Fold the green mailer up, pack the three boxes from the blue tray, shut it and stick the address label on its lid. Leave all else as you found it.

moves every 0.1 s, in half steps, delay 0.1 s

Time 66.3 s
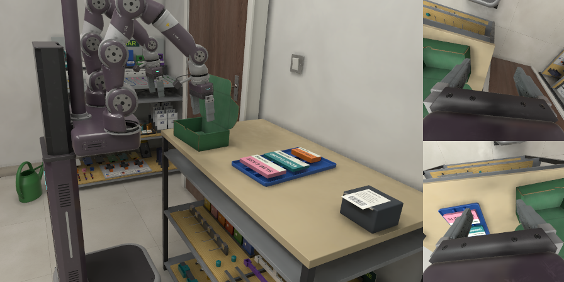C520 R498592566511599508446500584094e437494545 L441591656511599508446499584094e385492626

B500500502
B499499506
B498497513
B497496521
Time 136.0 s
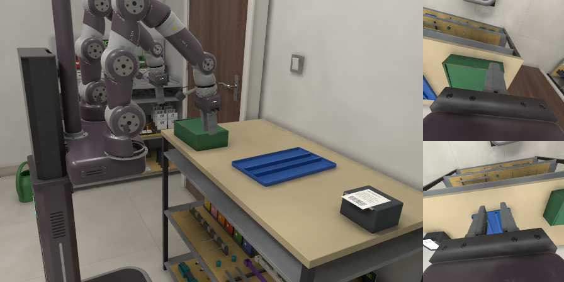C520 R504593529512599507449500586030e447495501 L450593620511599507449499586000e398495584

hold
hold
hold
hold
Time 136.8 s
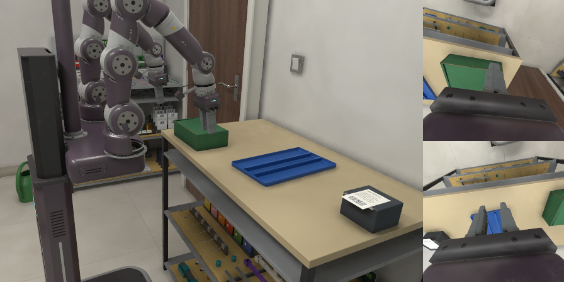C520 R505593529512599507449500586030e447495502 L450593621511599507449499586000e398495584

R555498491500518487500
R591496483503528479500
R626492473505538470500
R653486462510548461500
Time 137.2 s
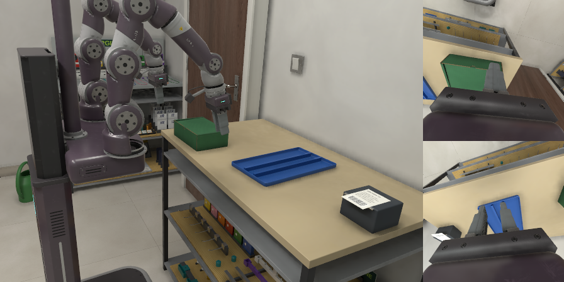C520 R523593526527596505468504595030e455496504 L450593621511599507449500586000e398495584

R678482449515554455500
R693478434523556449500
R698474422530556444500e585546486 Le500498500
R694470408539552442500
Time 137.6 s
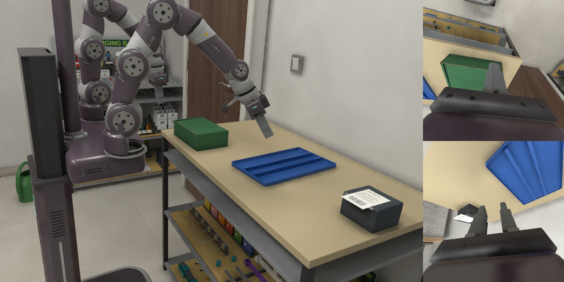C520 R564589514559580502508492599030e473503504 L450593621511599507449500586000e398495584

R679470398549544442500e588564459 Le502498501
R660474387554536446500e584572445
R630484385560526451500e573584433 Le497504497
R597494386563518459500e558590426 Le498500499
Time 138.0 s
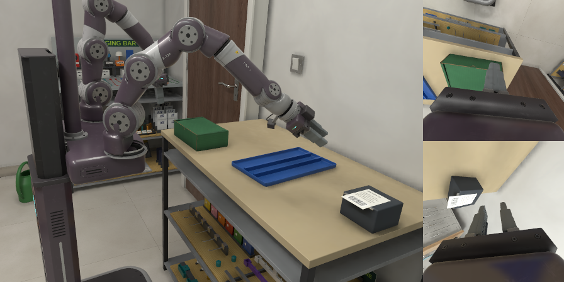C520 R599587493585552509524448582030e492518494 L450593621511599507449500586000e398495584

R563506396566508469500e545590423 Le502496501
R531524405565500479500e532592422 Le503496503
R503536416560496488500e520590425 Le503496503
R482544429556492496500e507584430 Le502496501
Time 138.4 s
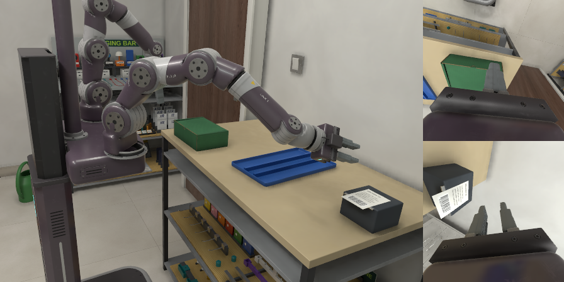C520 R609591473591531526516413547030e500537477 L450593621511599507449500586000e398494584

R467544443550490503500e499574439 Le503498500
R461542453543490508500e493564449 Le503500500
R460536463535492509500e491552461 Le501500498
R467528477525492508500e493538471
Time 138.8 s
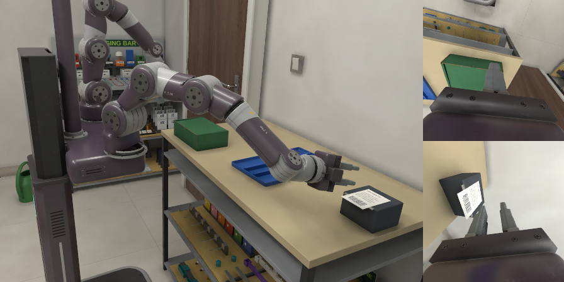C520 R602601462588525541519403518030e499550466 L450593620511599507449499586000e399494584

R478518486516494506500e494526482 Le498502499
R488508492e498512490
Re500502497
hold
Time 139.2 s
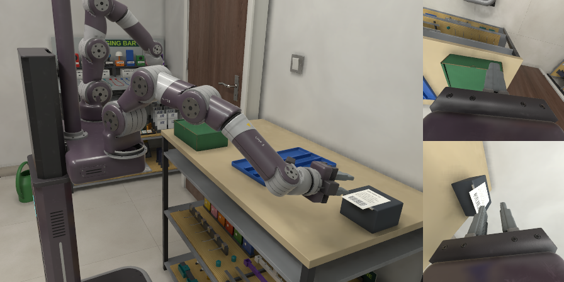C520 R599604460586524546521403511030e498553464 L450593621511599507449499586000e399494584

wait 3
R497496503
hold
R497496503
hold
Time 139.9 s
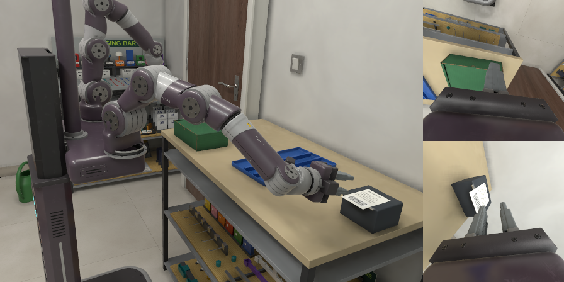C520 R599604460586524545521403511030e498553464 L450593621511599507449499586000e399494584

hold
R498534496504500493497
R502568494508500488494
R516570503508500488500
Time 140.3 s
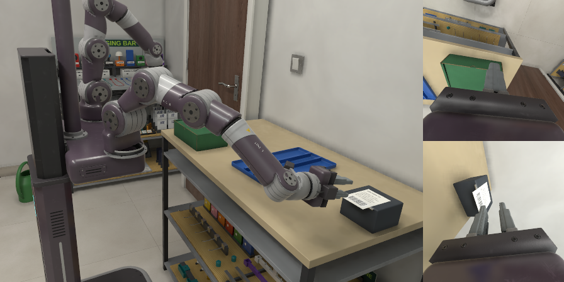C520 R599611460587519546517402509024e500561462 L450593621511599507449499586000e398494584

R528550513503500490496
R528524519
R525504516501502498497
R522498514
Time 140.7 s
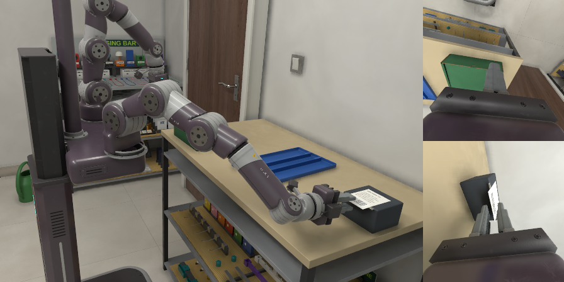C520 R606618463587514547513401507017e504572463 L450593621511599507449499586000e399494584

R517498511
R510498506
R502498501498500499495
hold
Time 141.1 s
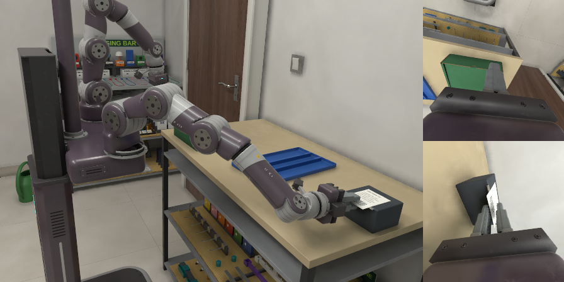C520 R608619464587514546513401507012e505573464 L450593621511599507449499586000e398494584

R497494500500500500497
hold
R497496500500500500497
R497498500
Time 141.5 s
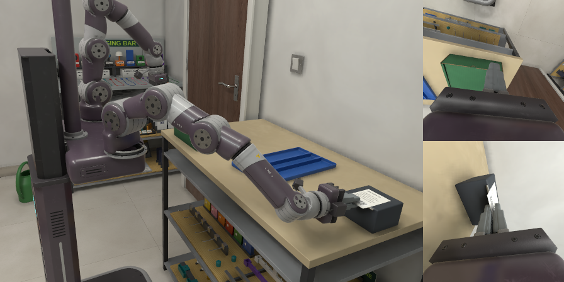C520 R608618464587515546513401507000e506573464 L450593621511599507449499586000e399494584

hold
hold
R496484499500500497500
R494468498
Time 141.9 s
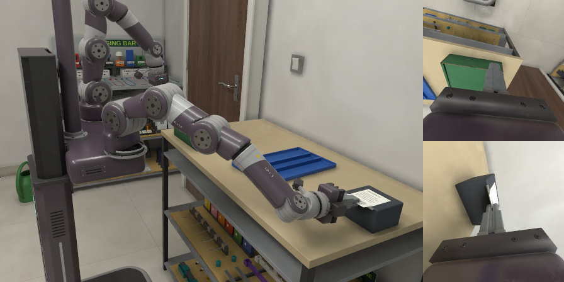C520 R608617464587514547512401506001e505573464 L450593621511599507449499586000e399494584

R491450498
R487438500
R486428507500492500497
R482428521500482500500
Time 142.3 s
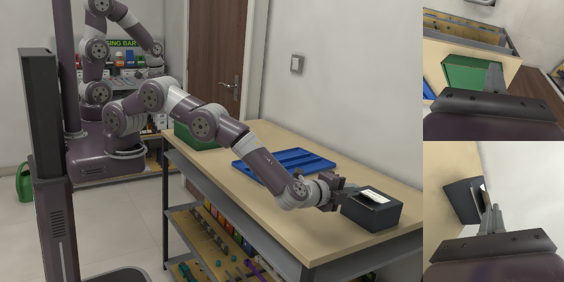C520 R607605464587513548512401507000e504562464 L450593621511599507449499586000e399494584

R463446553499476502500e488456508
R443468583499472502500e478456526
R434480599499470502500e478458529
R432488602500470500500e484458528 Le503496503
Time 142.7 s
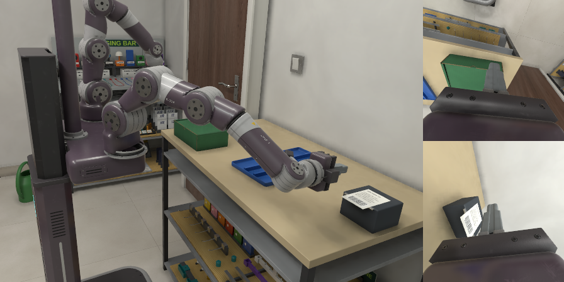C520 R596597479576515563511401509000e499552469 L450593621511599507449499586000e399494584

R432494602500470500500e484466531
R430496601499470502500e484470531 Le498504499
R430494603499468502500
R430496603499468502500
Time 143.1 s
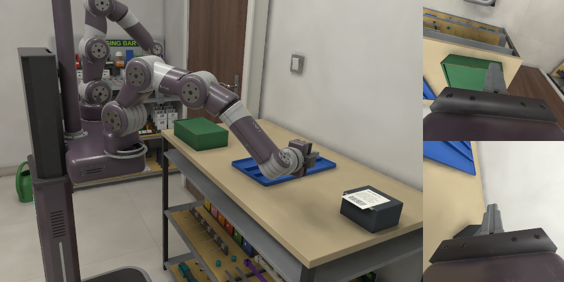C520 R581596500562515577509401512000e495544476 L450593621511599507449499586000e399494584

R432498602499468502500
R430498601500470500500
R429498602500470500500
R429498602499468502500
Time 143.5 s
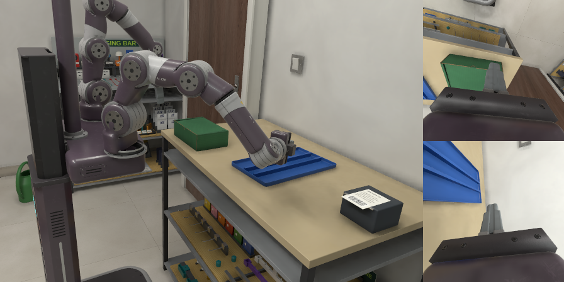C520 R567596521544516588507401514000e493539483 L450593621511599507449499586000e399494584

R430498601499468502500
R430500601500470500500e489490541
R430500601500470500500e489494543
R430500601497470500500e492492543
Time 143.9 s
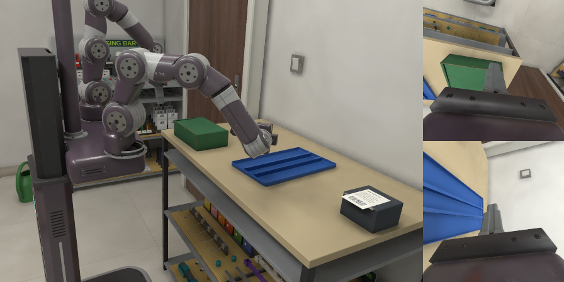C520 R552596542524517596504401516000e490536492 L450593621511599507449499586000e398495584

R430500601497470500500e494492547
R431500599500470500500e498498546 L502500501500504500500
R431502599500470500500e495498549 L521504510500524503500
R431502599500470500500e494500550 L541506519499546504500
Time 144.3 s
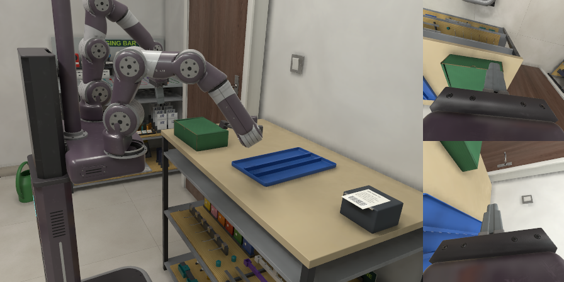C520 R537596563504518598500402518000e489535502 L452594621511599507456499590000e401494586

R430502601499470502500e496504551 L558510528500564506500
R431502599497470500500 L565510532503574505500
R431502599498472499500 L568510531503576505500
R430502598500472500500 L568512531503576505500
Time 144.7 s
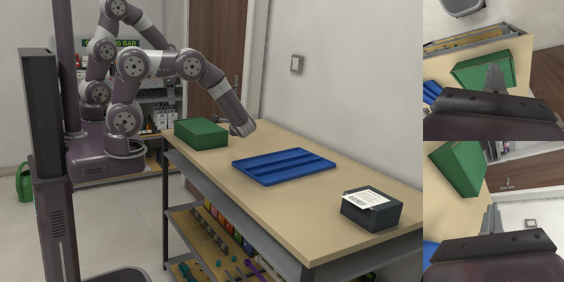C520 R522597585483519597497402519000e487535514 L466596628508600502506497600000e414498595

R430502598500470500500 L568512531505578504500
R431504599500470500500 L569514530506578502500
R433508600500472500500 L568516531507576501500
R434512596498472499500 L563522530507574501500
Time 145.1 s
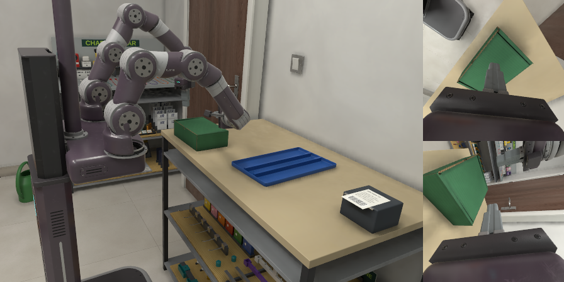C520 R508598606463520591493402518000e487539527 L481600635505600501560496580000e427506603

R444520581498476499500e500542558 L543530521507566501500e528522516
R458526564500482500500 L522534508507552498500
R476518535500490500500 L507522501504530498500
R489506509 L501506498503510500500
